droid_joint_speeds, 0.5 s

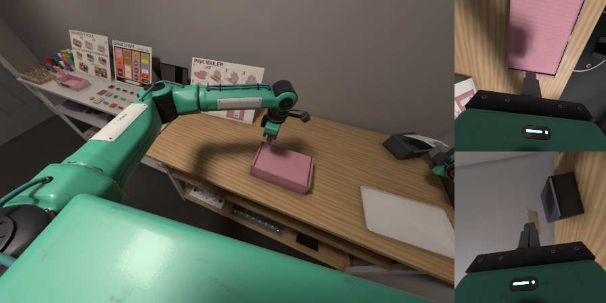R joints 41 70 -55 70 110 7 60, 741 -683 157, 98 -11 -18, -18 2 -98, 0. L joints 82 13 -86 87 82 -92 -25, 588 -32 158, 0 0 -100, -99 16 0, 0. Torso joints 654. Base. Camera 128 17 638, 60 17 -79, 27 -96 0

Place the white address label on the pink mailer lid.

[0.37, 0.17, -0.66, 0.55, 1.18, 0.58, -0.94, 1.00, 0.00, 0.00, 0.00, 0.00, 0.00, 0.00, 0.00, 0.99, -0.002, 0.000, 0.000, 0.000]
